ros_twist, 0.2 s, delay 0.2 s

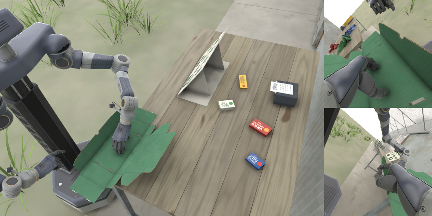R 263 -202 867, 4 42 -91, 9 90 42, 0, tips 33 79 94, 29 110 121, 5 40 65, -10 37 61, -22 37 57. L 469 45 837, 1 0 -100, 6 100 0, 74, tips 15 -3 124, 20 -91 125, 4 -93 124, -13 -95 121, -28 -96 107. Base. Camera 1052 -436 1922, -35 54 -76, 89 45 -9

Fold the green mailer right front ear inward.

right_twist: {linear: {x: 0.167, y: -0.029, z: -0.118}, angular: {x: 0.01, y: 0.01, z: 0.03}}
right_gripper: {position: 0.000}
right_thumb: {thumb_x: 0.000, thumb_y: 0.000, thumb_z: 0.000}
right_index: {index_x: 0.000, index_y: 0.000, index_z: 0.000}
right_middle: {middle_x: 0.000, middle_y: 0.000, middle_z: 0.000}
right_ring: {ring_x: 0.000, ring_y: 0.000, ring_z: 0.000}
right_little: {little_x: 0.000, little_y: 0.000, little_z: 0.000}
left_twist: {linear: {x: 0.001, y: -0.001, z: -0.003}, angular: {x: 0.00, y: 0.00, z: 0.00}}
left_gripper: {position: 0.077}
left_thumb: {thumb_x: 0.000, thumb_y: 0.000, thumb_z: 0.000}
left_index: {index_x: 0.000, index_y: 0.000, index_z: 0.000}
left_middle: {middle_x: 0.000, middle_y: 0.000, middle_z: 0.000}
left_ring: {ring_x: 0.000, ring_y: 0.000, ring_z: 0.000}
left_little: {little_x: 0.000, little_y: 0.000, little_z: 0.000}
cmd_vel: {linear: {x: 0.000, y: 0.000}, angular: {z: 0.00}}
